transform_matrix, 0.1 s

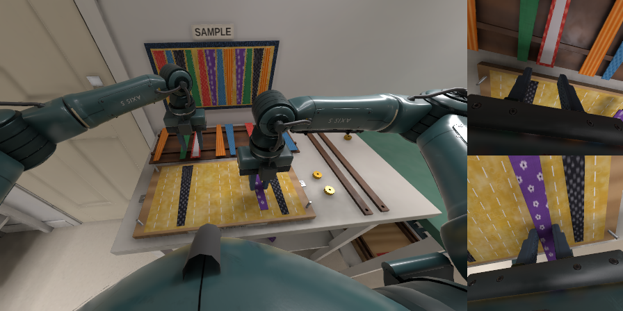R 335 -110 71, 0 0 -100, -3 -100 0, 24. L 515 69 72, 0 0 -100, -2 -100 0, 43. Base. Head -8 45. Camera 110 -11 415, 70 -10 -71, -14 -99 0
right matrix: 0.999 -0.033 -0.001 0.335 -0.033 -0.999 -0.004 -0.110 -0.001 0.004 -1.000 0.071; gripper: 0.024
left matrix: 1.000 -0.024 0.001 0.515 -0.024 -1.000 -0.003 0.069 0.001 0.003 -1.000 0.072; gripper: 0.043
base: 0.000 0.000 0.000
head: -0.140 0.784

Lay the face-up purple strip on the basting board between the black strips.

right matrix: 0.999 -0.033 -0.001 0.336 -0.033 -0.999 -0.004 -0.110 -0.001 0.004 -1.000 0.056; gripper: 0.020
left matrix: 1.000 -0.023 0.002 0.525 -0.023 -1.000 -0.004 0.069 0.002 0.004 -1.000 0.052
